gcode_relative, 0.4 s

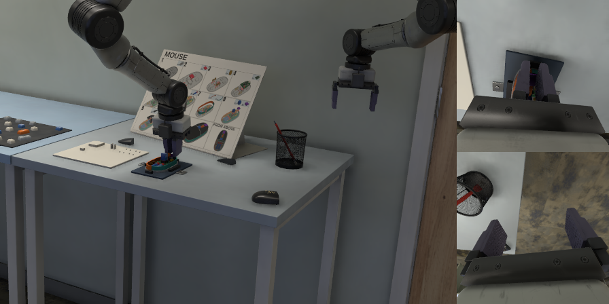R 54 -265 197, 0 0 -100, -43 -90 0, 94. L 215 202 41, 14 -14 -98, -71 -71 0, 13. Base. Camera -1479 734 542, 89 -37 -27, -36 -93 6

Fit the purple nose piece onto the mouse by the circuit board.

T2 G91 G1 X0.3 Y-0.3 Z-8.2 A0.0 B0.0 C0.0 S0.0
